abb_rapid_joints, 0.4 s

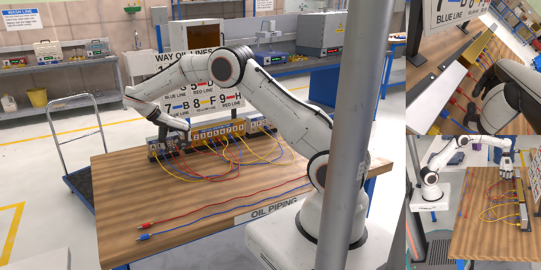R joints -26 46 68 -64 105 91, 674 166 62, -4 0 -100, -2 -100 0, 4, tips 25 48 155, 25 85 157, 9 62 105, -14 57 94, -30 56 85. Torso joints 530. Base. Camera -306 532 590, 82 -41 -41, -47 -88 -6
MoveAbsJ [-26.3,46.1,68.1,-64.5,105.2,91.2], vmax, fine, tool0;
g_MoveTo 3.8;
Set_thumb [25.3,48.1,155.0];
Set_index [25.4,84.7,156.7];
Set_middle [8.8,61.7,104.8];
Set_ring [-13.8,57.0,93.7];
Set_little [-30.4,55.6,84.9];
Set_torso [530.0];
Set_base [0.0,0.0,0.0];

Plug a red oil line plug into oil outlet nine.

MoveAbsJ [-33.4,33.4,87.2,-62.8,91.6,94.3], vmax, fine, tool0;
g_MoveTo 2.7;
Set_thumb [24.9,49.2,154.9];
Set_index [25.4,84.5,156.5];
Set_middle [8.6,61.7,104.8];
Set_ring [-13.8,57.0,93.9];
Set_little [-30.2,55.9,84.5];
Set_base [-0.1,0.0,0.0];
